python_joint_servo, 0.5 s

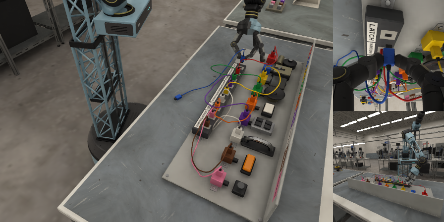R joints 10 46 24 103 -59 62 62, 703 -57 112, -5 -55 -83, 99 -16 4, 12, tips 0 -18 174, 30 94 176, 0 17 177, -30 94 177. Torso joints 634. Base. Camera 528 -1200 773, -13 71 -69, 98 18 0
arm.servo_j([0.169, 0.808, 0.420, 1.801, -1.035, 1.085, 1.080])
arm.gripper.move(0.012)
arm.move_thumb(0.000, -0.018, 0.174)
arm.move_index(0.030, 0.094, 0.176)
arm.move_middle(0.000, 0.017, 0.177)
arm.move_ring(-0.030, 0.094, 0.177)
torso.move(0.634)
base.move(0.000, 0.000, 0.000)

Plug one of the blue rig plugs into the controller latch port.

arm.servo_j([0.160, 0.840, 0.403, 1.786, -1.041, 1.090, 1.086])
arm.gripper.move(0.000)
arm.move_thumb(0.000, -0.004, 0.169)
arm.move_index(0.030, 0.091, 0.177)
arm.move_middle(0.000, -0.010, 0.165)
arm.move_ring(-0.030, 0.092, 0.177)
